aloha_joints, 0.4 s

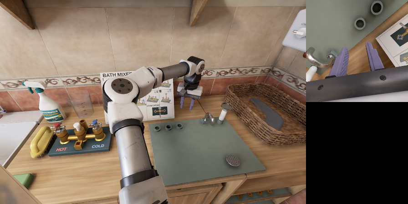R joints -54 110 98 80 70 86 -31, 809 140 1030, 0 1 -100, -11 99 1, 35. Torso joints 669. Base. Head 28 37. Camera 247 40 1474, 70 37 -61, 47 -88 0
[-0.946, 1.913, 1.704, 1.403, 1.217, 1.507, -0.536, 0.32, 0.669, 0.000, 0.000, 0.000, 0.487, 0.651]

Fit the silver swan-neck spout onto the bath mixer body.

[-0.720, 1.899, 1.766, 1.235, 1.201, 1.502, -0.906, 0.32, 0.669, 0.000, 0.000, 0.000, 0.486, 0.651]
